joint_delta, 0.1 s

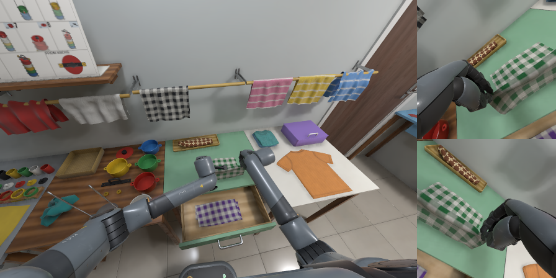R joints 6 17 -13 94 12 -59 12, 581 -252 929, -1 1 -100, 100 9 0, 0, tips 17 44 121, 24 55 123, 6 53 123, -14 43 56. L joints 34 15 -65 81 1 -71 78, 564 -33 928, -1 0 -100, -100 -9 1, 0, tips 17 -42 122, 24 -55 124, 6 -53 123, -14 -43 56. Torso joints 843. Base. Head -6 45. Camera 131 -8 1601, 71 -7 -70, -10 -100 0

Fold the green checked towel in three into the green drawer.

R509507507537508454504500t502518492i499490496m500492496r500500500 L510511516544517460483500t503481491i499512495m500507497r500500500
